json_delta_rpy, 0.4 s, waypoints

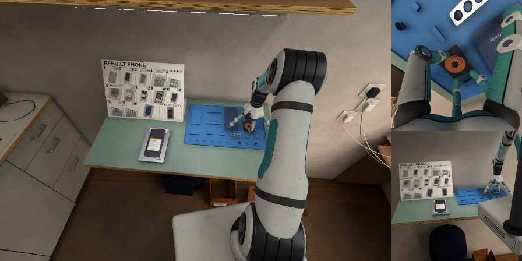R 605 -218 25, 0 0 -100, 96 -26 0, 61, tips 0 -38 146, 107 -35 134, 23 31 146, -22 31 146, -106 -34 135. Base. Camera 16 173 817, 60 -10 -80, -17 -99 0

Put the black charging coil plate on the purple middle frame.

{"arm": {"position": {"x": -1.0, "y": 0.4, "z": 4.0}, "grip": 0.29, "thumb": {"thumb_x": 0.0, "thumb_y": 4.5, "thumb_z": -1.0}, "index": {"index_x": -9.3, "index_y": 3.1, "index_z": 6.8}, "middle": {"middle_x": -2.4, "middle_y": -3.9, "middle_z": -1.0}, "ring": {"ring_x": 2.3, "ring_y": -3.8, "ring_z": -1.0}, "little": {"little_x": 4.3, "little_y": 1.1, "little_z": 3.8}}, "base": {"forward": 0.2, "left": 0.0, "turn_left": 0.0}}
